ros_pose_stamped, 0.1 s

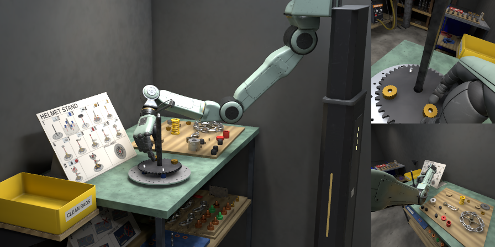R 487 477 65, -34 1 -94, -6 100 3, 15, tips 19 33 148, 21 79 150, 8 54 76, -14 52 68. Camera -607 2163 763, 48 -84 -27, -87 -49 0
pose: {position: {x: 0.4872, y: 0.4773, z: 0.0650}, orientation: {x: 0.030, y: -0.984, z: -0.012, w: 0.173}}
gripper: {position: 0.0146}
thumb: {thumb_x: 0.0193, thumb_y: 0.0326, thumb_z: 0.1484}
index: {index_x: 0.0212, index_y: 0.0788, index_z: 0.1500}
middle: {middle_x: 0.0078, middle_y: 0.0537, middle_z: 0.0759}
ring: {ring_x: -0.0136, ring_y: 0.0517, ring_z: 0.0675}

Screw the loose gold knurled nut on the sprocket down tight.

pose: {position: {x: 0.4872, y: 0.4784, z: 0.0649}, orientation: {x: 0.138, y: -0.975, z: 0.003, w: 0.176}}
gripper: {position: 0.0152}
thumb: {thumb_x: 0.0180, thumb_y: 0.0312, thumb_z: 0.1485}
index: {index_x: 0.0214, index_y: 0.0784, index_z: 0.1505}
middle: {middle_x: 0.0078, middle_y: 0.0538, middle_z: 0.0759}
ring: {ring_x: -0.0136, ring_y: 0.0518, ring_z: 0.0675}
